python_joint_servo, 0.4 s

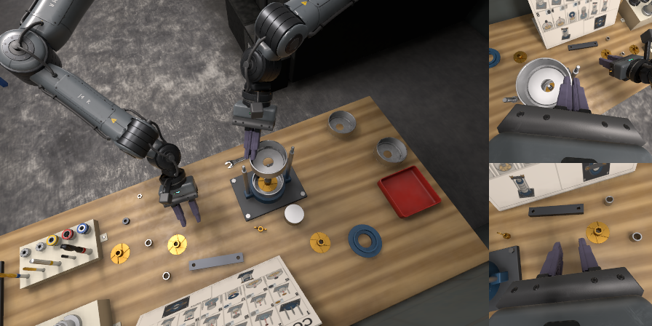R joints 79 50 -107 90 -31 -32 -58, 643 -315 71, 64 -5 -77, -7 -100 0, 33. L joints 85 12 -86 87 -59 -29 -60, 597 -98 237, 53 -37 -76, -57 -82 0, 5. Torso joints 456. Base. Camera 884 -183 821, -42 9 -90, 36 93 -7
right.servo_j([1.373, 0.873, -1.869, 1.563, -0.537, -0.557, -1.019])
right.gripper.move(0.033)
left.servo_j([1.480, 0.211, -1.499, 1.522, -1.024, -0.507, -1.054])
left.gripper.move(0.005)
torso.move(0.456)
base.move(0.000, 0.000, 0.000)

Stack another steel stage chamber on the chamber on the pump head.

right.servo_j([1.359, 0.867, -1.886, 1.389, -0.498, -0.471, -1.025])
left.servo_j([1.475, 0.211, -1.504, 1.515, -1.013, -0.507, -1.065])
left.gripper.move(0.000)
